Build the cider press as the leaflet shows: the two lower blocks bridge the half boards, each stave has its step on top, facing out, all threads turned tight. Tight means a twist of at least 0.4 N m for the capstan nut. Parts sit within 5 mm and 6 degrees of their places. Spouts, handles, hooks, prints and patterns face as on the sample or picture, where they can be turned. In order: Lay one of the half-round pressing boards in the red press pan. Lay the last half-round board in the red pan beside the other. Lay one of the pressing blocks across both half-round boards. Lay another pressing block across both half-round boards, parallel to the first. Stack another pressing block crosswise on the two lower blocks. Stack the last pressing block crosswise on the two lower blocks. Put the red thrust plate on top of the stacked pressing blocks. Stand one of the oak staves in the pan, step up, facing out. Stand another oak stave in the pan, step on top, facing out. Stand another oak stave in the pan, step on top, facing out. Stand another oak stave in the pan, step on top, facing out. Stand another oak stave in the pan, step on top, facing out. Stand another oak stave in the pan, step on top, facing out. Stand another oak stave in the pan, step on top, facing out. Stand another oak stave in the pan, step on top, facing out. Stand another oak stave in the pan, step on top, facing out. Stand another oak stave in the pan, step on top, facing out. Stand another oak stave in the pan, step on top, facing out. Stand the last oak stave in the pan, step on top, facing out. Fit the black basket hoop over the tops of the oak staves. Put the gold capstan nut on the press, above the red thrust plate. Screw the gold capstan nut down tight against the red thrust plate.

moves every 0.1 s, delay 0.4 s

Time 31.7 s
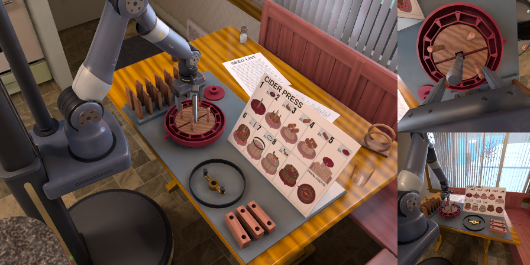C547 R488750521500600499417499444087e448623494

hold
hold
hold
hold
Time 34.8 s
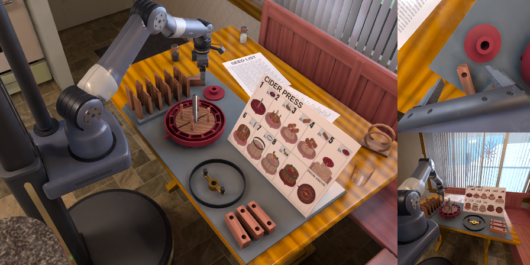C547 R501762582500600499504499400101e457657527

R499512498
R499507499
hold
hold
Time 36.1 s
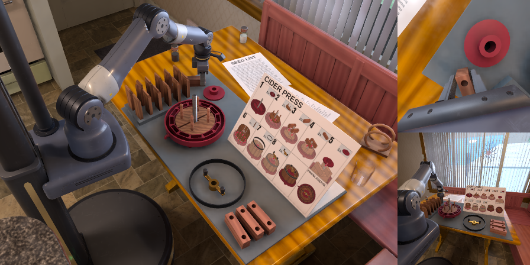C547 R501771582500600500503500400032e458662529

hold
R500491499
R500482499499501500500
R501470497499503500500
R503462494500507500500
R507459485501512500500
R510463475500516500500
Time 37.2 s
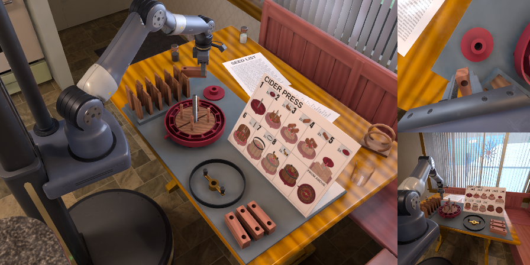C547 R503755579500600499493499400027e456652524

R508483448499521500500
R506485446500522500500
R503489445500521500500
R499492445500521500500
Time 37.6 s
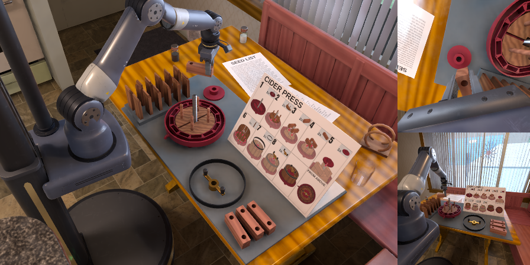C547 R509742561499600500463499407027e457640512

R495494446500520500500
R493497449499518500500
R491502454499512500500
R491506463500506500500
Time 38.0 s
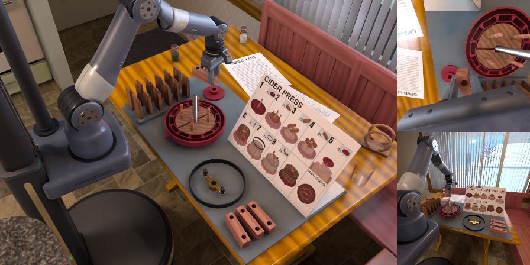C547 R512736538499600500435499424027e455630498

R494508477
R497508489
R498505496
hold
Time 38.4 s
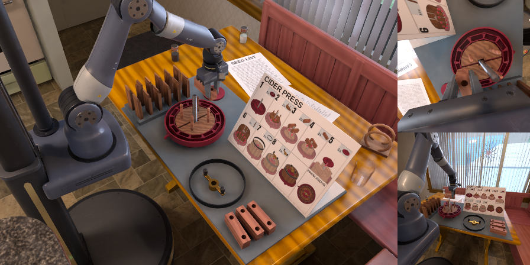C547 R509735517499600499418499443027e452623487

hold
R500499500
hold
R500502499
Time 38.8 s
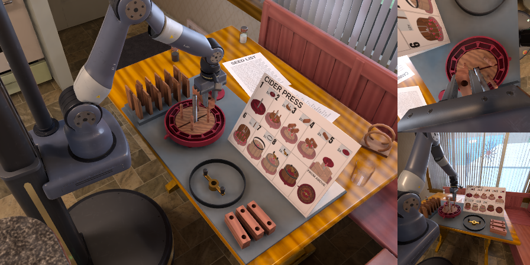C547 R507739510499600499417499445027e452622485

R499504499
R499505499
R500505499
R500505499
R499504500
R499502500
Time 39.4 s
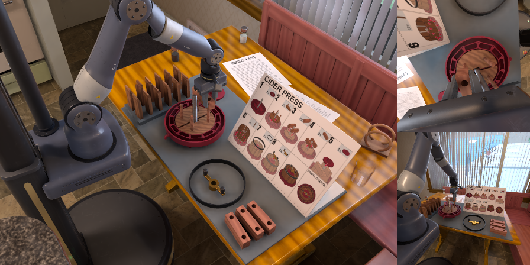C547 R507740510499600499417499445027e452622485

hold
hold
R499508499
R499517499
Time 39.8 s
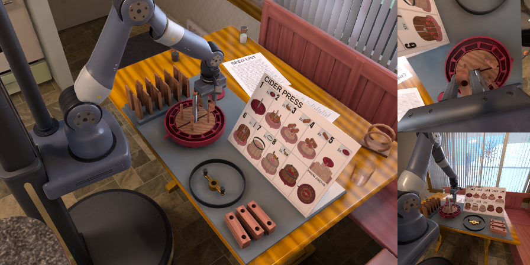C547 R507742510499600499417499445027e454623486

R500524499
R500527499
R499526499
R499521500
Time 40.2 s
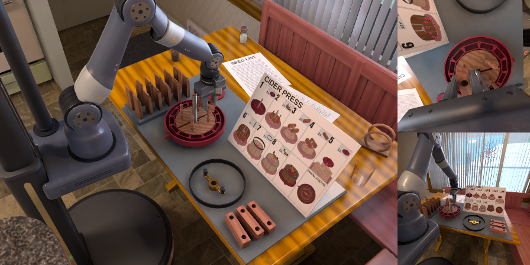C547 R507745510499600499417499445027e454624486

R499513500
R500507500
hold
hold
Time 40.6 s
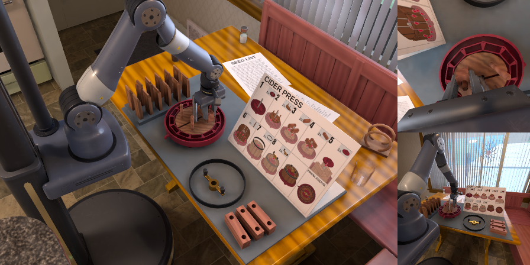C547 R507756510499600499417499445027e461629489

hold
R499500499500500500515
hold
hold
hold
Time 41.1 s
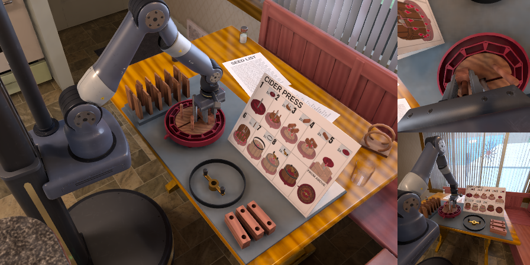C547 R507759510499600499417499445027e463632490

hold
hold
R500492499
R500485499
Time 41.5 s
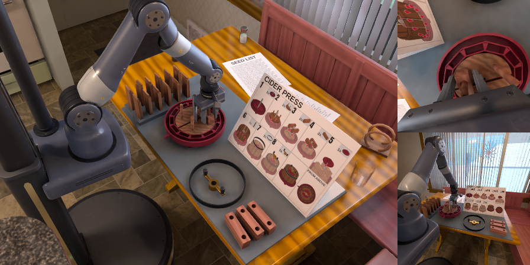C547 R507759510499600499417499445042e463632490

R500480496
R501478491
R504480476
R507486462
R510493452
R510498449500501500500
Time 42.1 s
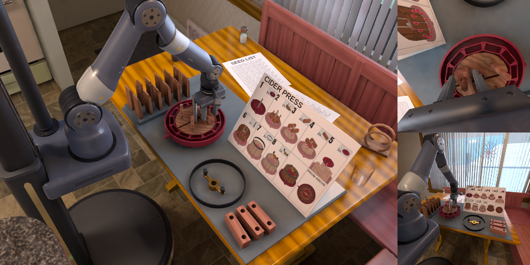C547 R507754510500600499417499445042e460629488

R510500447500502500500
R510501446500503500500
R511501447
R511501448499502500500
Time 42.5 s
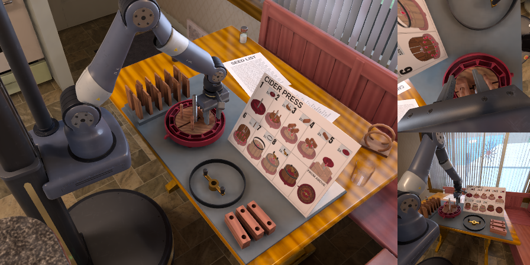C547 R510748495499600500417499445042e458625479

R510501447499502500500
R510502448499502500500
R511502447500503500500
R510503448
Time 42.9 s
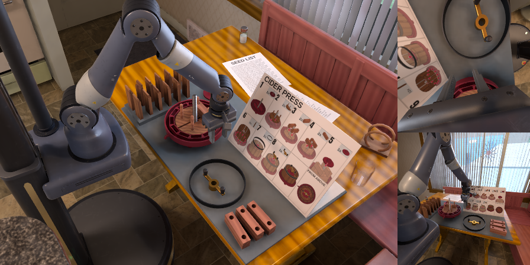C547 R514748472499600501415500447042e461625468

R510504448499502499500
R510504448499502499500
R510504448499502500500
R510505448500502500500
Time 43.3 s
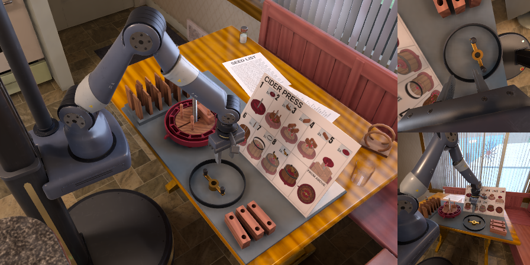C547 R519749449499600501413499450042e464628456

R510506448500502500500
R510507449
R510508450
R510510451
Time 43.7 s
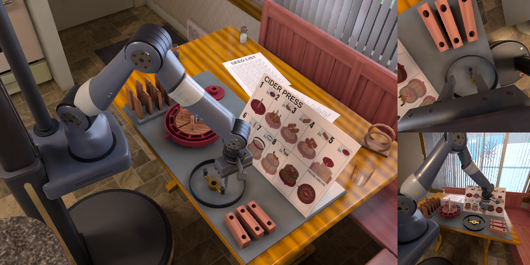C547 R523751427499600500412499453042e467633444

R508512456
R507513463
R504512478
R502511490
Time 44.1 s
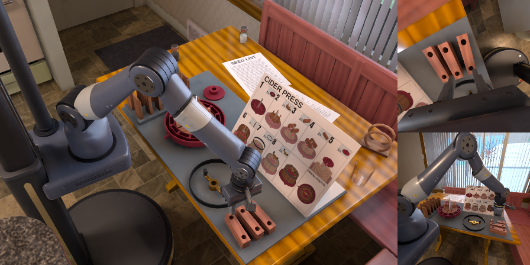C547 R528755404499600501411499454042e471642432

hold
R499501500
hold
hold
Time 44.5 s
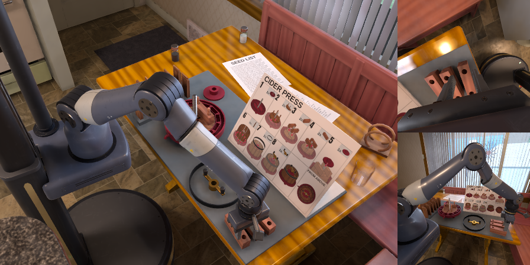C547 R531760388499600501411499454042e473652423

hold
hold
R499499501
R499499502
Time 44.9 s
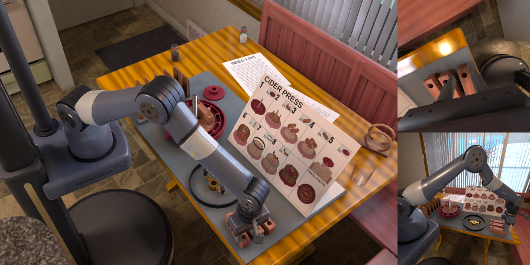C547 R531762387499600500411499454042e474653422

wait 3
R500506501
R500513501
R499516501
R499516500
R499512500
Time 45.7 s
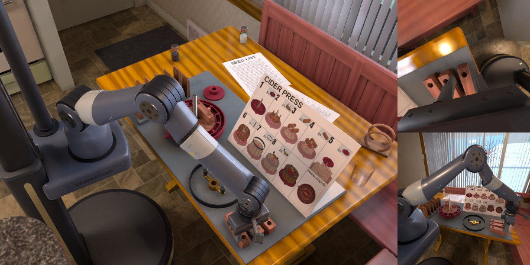C547 R531762388499600500411499454042e474653422

R499507500
R499502500
hold
hold
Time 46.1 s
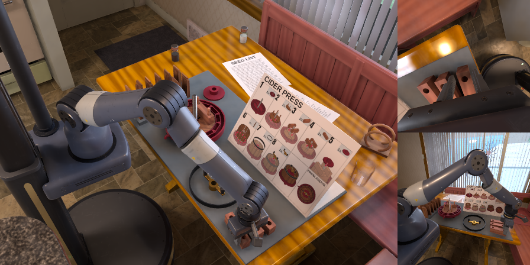C547 R531768388499600501411499454042e476656421

R500499501500500500476
hold
hold
hold
hold
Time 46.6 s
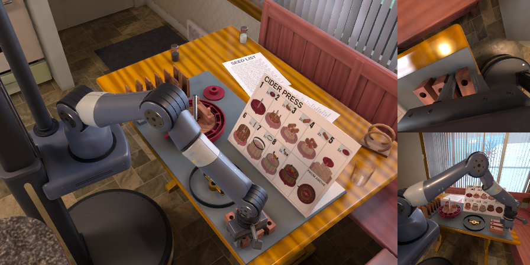C547 R531771388499600500411499454042e476658421

hold
hold
hold
hold
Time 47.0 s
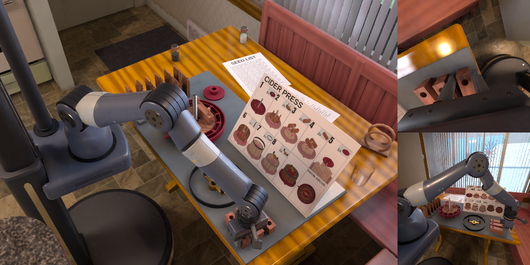C547 R531771388499600501411499454038e476658421

hold
R499492501
R499483503
R496471511
R492464521
R488462531
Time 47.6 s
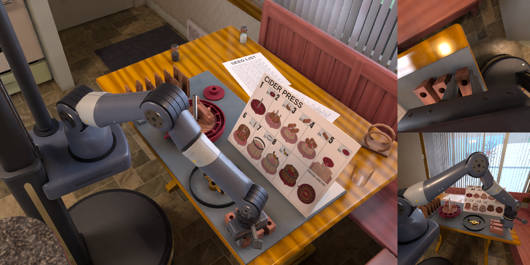C547 R531770388499600501411499454027e476658421

R485467539
R483471544
R482475547500500500500
R482479548
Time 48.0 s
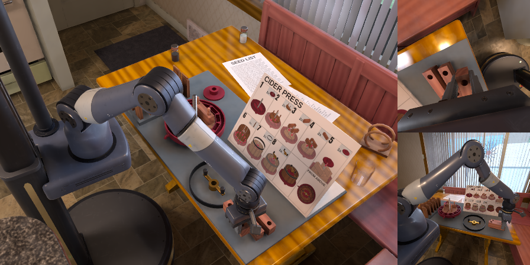C547 R529758394499600500411500454027e473648425

R482481550
R481484549
R481485551
R481488551500499501500
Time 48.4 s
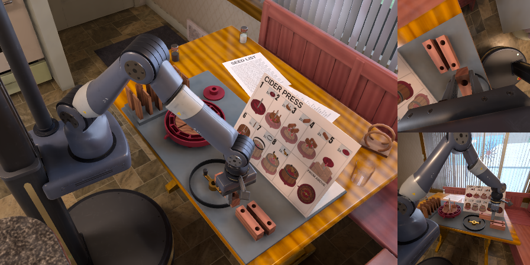C547 R522746414500600500411500454027e465633437

R481490551500498501500
R480491551501497500500
R480492551501497500500
R480493552501497500500
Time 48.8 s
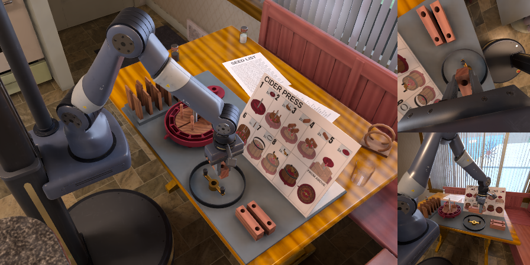C547 R514739435500600499411499454027e457623449

R481495551501497500500
R481496552501497500500
R481497552500497500500
R481499551500497500500
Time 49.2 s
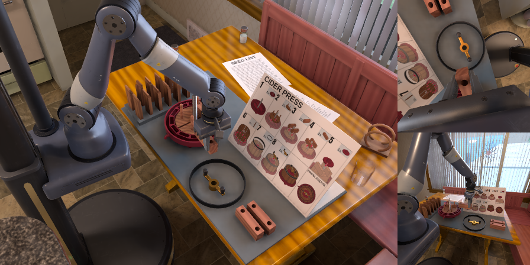C547 R506736458499600499413499451027e449617460

R482501550501497501500
R484504545
R486506537501499500500
R491508524
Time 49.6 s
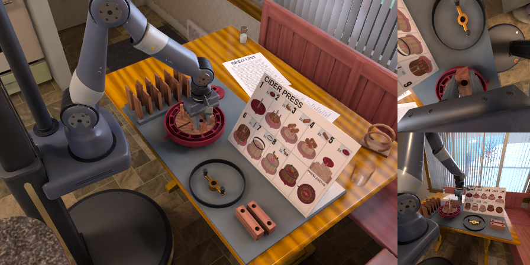C547 R498734480500600498415499447027e442614469

R496508512
R499505503
hold
hold
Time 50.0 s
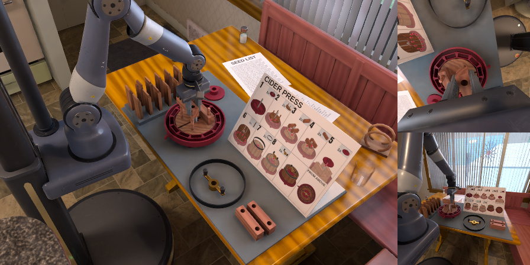C547 R491737498500600499417499445027e440614477

hold
hold
hold
R501500499
hold
